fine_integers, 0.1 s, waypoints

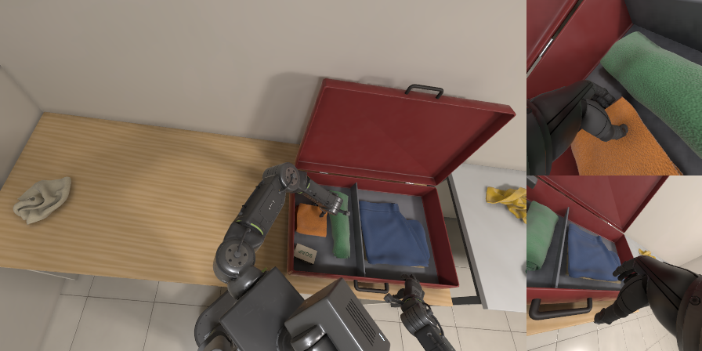R 484 -209 987, 10 2 -99, 98 16 10, 71, tips 13 -2 105, 18 81 105, 3 81 105, -11 81 102, -23 82 89. L 562 171 808, -22 -19 -96, -74 -61 29, 32, tips 13 -17 104, 17 -61 105, 3 -63 104, -10 -61 102, -23 -63 91. Base. Camera -13 129 1965, 38 26 -89, 74 -66 12
48398,-20877,98737,19937,23362,1234,7050,1253,-235,10490,1769,8067,10528,340,8083,10530,-1084,8135,10226,-2298,8210,8884,56249,17072,80825,25978,-12188,-1759,3242,1321,-1716,10372,1735,-6096,10455,347,-6340,10425,-1019,-6140,10218,-2314,-6327,9141,0,0,0

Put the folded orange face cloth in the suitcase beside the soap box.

48404,-20837,98759,19930,23357,1222,7022,1268,-235,10493,1768,8062,10463,339,8152,10529,-1088,8069,10230,-2305,8204,8888,56197,17045,80666,26084,-11991,-1708,963,1367,-3123,10110,1742,-5200,10293,339,-5790,10372,-1019,-5661,10218,-2315,-5845,9142,41,-37,-1
